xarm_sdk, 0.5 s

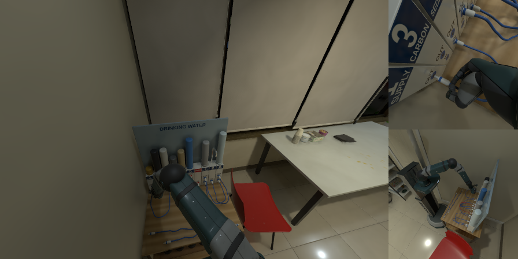R 612 359 884, 42 74 -53, 5 -60 -80, 0, tips 18 38 107, 19 54 108, 7 45 62. Camera 28 156 1775, 83 -16 -54, -19 -98 0
arm.set_servo_cartesian([611.6, 358.8, 883.9, -123.3, -16.9, -18.8])
arm.set_gripper_position(0)
arm.move_thumb(18.1, 38.0, 106.8)
arm.move_index(18.8, 53.7, 108.0)
arm.move_middle(6.5, 45.0, 62.5)

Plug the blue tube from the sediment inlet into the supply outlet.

arm.set_servo_cartesian([620.9, 358.5, 884.7, -123.5, -17.0, -18.6])
arm.move_thumb(18.2, 45.1, 103.2)
arm.move_index(19.9, 47.5, 104.5)
arm.move_middle(6.5, 44.3, 63.2)
